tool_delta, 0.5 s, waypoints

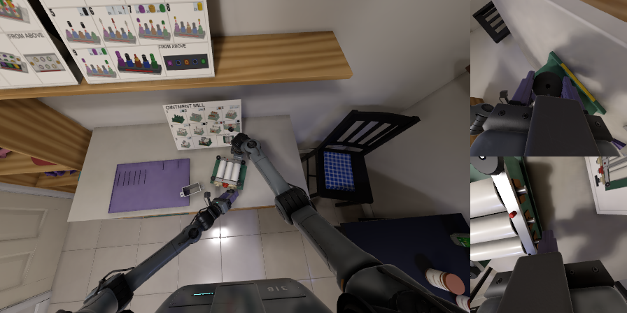R 24 867 329, 0 100 0, 21 0 98, 0. L -18 872 121, 58 49 65, -74 65 17, 54. Base. Camera 943, 0 93 36, 100 0 0

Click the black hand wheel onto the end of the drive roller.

R500500500500500500500 L503500496499498500490 B500500500
